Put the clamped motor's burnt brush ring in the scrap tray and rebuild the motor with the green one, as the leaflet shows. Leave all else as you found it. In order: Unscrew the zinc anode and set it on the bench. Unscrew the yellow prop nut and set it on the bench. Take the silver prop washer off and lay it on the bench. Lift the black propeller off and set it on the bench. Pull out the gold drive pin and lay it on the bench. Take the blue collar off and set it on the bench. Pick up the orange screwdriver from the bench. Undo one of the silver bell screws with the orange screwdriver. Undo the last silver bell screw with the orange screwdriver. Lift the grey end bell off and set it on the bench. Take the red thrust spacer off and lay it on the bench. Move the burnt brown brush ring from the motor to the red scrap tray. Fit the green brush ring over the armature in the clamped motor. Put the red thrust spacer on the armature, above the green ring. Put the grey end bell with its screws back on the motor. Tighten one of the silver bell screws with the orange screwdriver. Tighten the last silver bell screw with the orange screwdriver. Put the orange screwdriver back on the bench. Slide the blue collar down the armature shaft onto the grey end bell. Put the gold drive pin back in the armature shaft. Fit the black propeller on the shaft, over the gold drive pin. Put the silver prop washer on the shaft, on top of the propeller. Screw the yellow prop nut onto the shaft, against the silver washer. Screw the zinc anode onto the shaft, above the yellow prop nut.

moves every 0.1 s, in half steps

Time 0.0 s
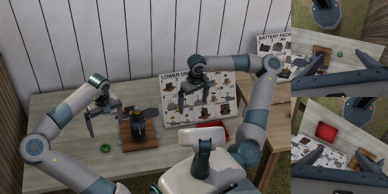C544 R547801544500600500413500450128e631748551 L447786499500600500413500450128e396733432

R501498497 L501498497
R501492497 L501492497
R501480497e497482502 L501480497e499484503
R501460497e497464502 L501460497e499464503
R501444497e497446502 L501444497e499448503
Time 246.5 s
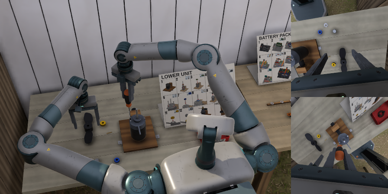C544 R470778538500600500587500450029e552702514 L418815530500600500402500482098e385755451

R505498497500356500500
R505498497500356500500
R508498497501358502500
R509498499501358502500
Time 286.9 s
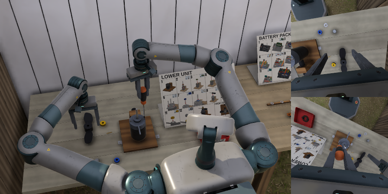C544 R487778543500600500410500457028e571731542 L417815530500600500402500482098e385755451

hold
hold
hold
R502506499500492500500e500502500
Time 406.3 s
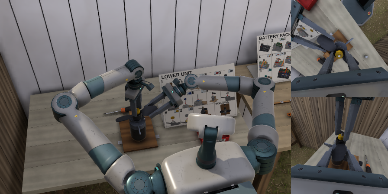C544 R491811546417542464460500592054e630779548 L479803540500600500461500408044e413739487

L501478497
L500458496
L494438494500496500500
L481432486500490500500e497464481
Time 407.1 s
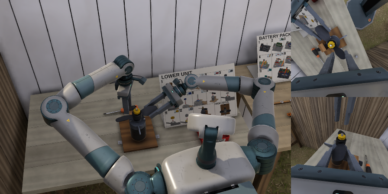C544 R492811546417542464460500592054e630779548 L469792534500600501483501401041e406733477

L392508424499426498500e426514400
L394518428499424498500
L402540432498420501500
L411562438498420501500
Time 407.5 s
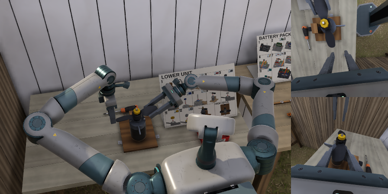C544 R491811546417542464460500592054e630779548 L451795522501600501527501404041e393736459

L426586448498420501500
L441602457500424500500e461554442
L451614465500426500500e471550455
L458618468500428500500
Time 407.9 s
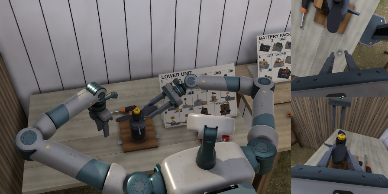C544 R491811546417542464460500592054e630779548 L439813514500600500570500429041e386745448

L459618469500428500500
L459618469500428500500
L459616469500428500500
L460614471500430500500
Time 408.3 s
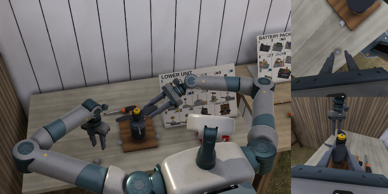C544 R491811546417542464460500592054e630779548 L432831509500600500591500459041e382754441

L465600475500440500500e488542474
L473580480500452500500
L483550485501470502500
L495522492501484502500
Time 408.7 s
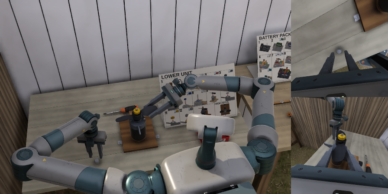C544 R491811546417542464460500592054e630779548 L427847506500600500599500489041e380761437

hold
L502498499
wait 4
L503498501
hold
hold
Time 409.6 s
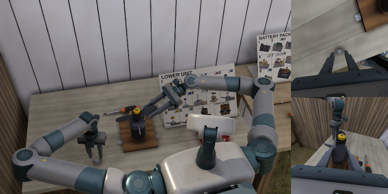C544 R491811546417542464460500592054e630779548 L427847506500600500600500491041e380761436

hold
L501516497
L501532497
L501546497
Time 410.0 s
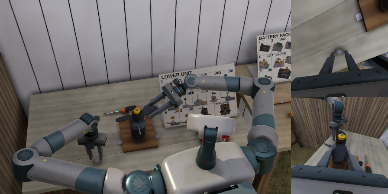C544 R491811546417542464460500592054e630779548 L427850506500600500600500491041e380762437

L499544498
L502542499
L502536499
L502526499
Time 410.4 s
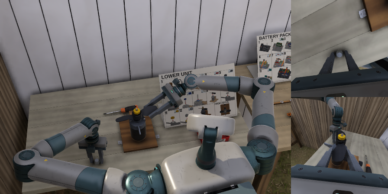C544 R491811546417542464460500592054e630779548 L426857506500600500600500491041e380765438

hold
hold
L503498498500500500460
hold
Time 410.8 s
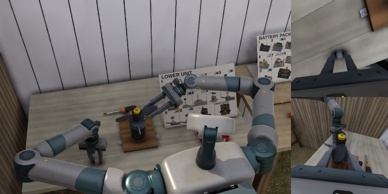C544 R491811546417542464460500592054e630779548 L426859506500600500600500491028e380766438

hold
hold
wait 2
L502478499
L502454499500498500500e500478496
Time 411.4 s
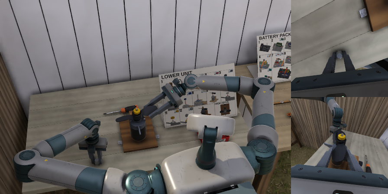C544 R491811546417542464460500592054e630779548 L426857506500600500600500491027e380766438

L509420504500484500500e503464501
L520396509500468500500
L531380518500450500500
L538376523500438500500
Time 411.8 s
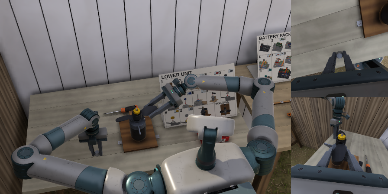C544 R491811546417542464460500592054e630780548 L429841508500600501599500510027e381760438

L545374526500430500500
L545374526500426500500e521438544
L545374526497426499500e525430546
L545374526499426498500
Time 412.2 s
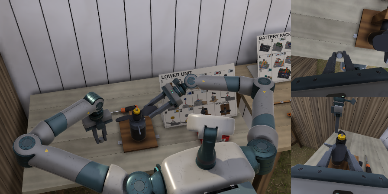C544 R491811546417542464460500592054e630779548 L436820512500600500587500550027e384750444

L548376526500426500500
L551378527500424500500
L560388535500420500500
L574402545500416500500e555422567
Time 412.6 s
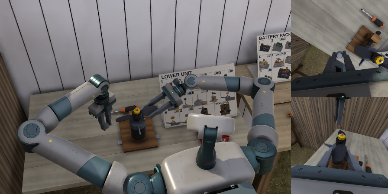C544 R491811546417542464460500592054e630779548 L444803517500600501561499579027e389738451

L590430556500414500500e567426583
L603456565500416500500e578432592
L610480568500420500500
L612494571500422500500
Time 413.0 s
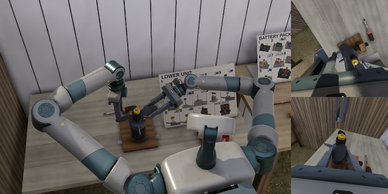C544 R491811546417542464460500592054e630779548 L462793529500600500511500599027e401726465

L614500570502426499500
L610504568502428499500
L594504558502438499500
L577504546502450499500
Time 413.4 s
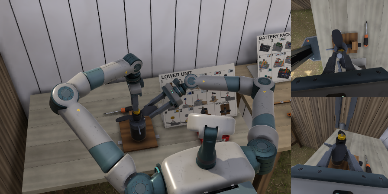C544 R491811546417542464460500592054e630779548 L479794540499600499472500596027e416720480

L546502527502468499500
hold
L506498501
hold
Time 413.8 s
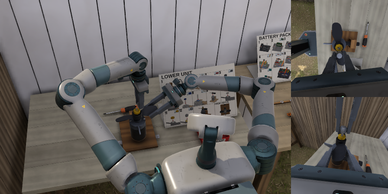C544 R491811546417542464460500592054e630779548 L483795543500600500462500592027e421719484

hold
hold
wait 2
L498498497
hold
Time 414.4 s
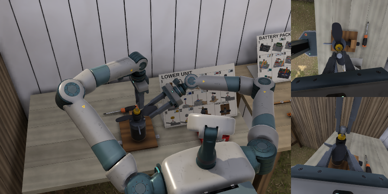C544 R491811546417542464460500592054e630779548 L483795543500600500462500593027e421719484

hold
L488502493
L478508488
L473514487
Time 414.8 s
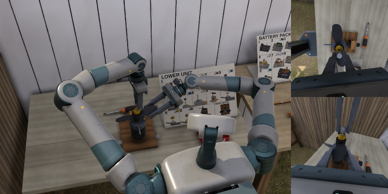C544 R492811546417542464460500592054e630779548 L481796542500600500462500593027e420720483

L476516489
L487520491
L495520496
L501514497
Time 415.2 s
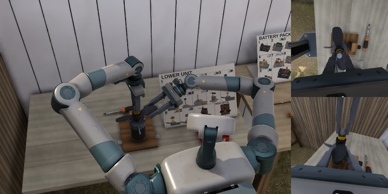C544 R491811546417542464460500592054e630779548 L479799541500600500462500593027e417722482

hold
hold
hold
L501502497
L499506498500508500500
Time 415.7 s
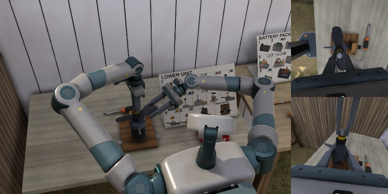C544 R491811546417542464460500592054e630779548 L479800541500600500462500593027e417722482

L499506498500546500500e497512507
L499504498500592500500
L499504498500626500500
L501504497500640500500
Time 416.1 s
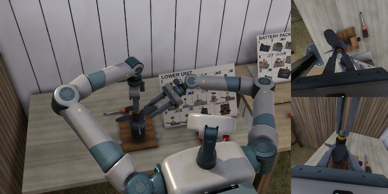C544 R491811546417542464460500592054e630779548 L479800541500600500511500599027e416725483

L501504497500644500500
L501504497500646500500
L501504497500646500500e493536512
L501504497500646500500
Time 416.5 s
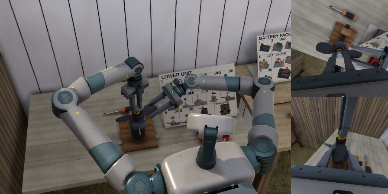C544 R491811546417542464460500592053e630779548 L479800541500600500581500558027e414731485

L501504497500646500500
L501504497500646500500
L501504497500646500500e495534510
L500502496500646500500
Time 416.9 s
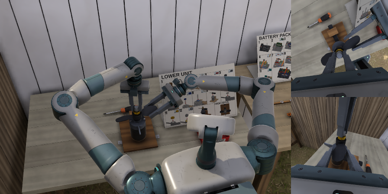C544 R491811546417542464460500592054e630779548 L479800541500600500598500479027e413736486

L500502496501646502500
L500502496501646502500
L501502497501646502500e496530509
L501502497500646500500
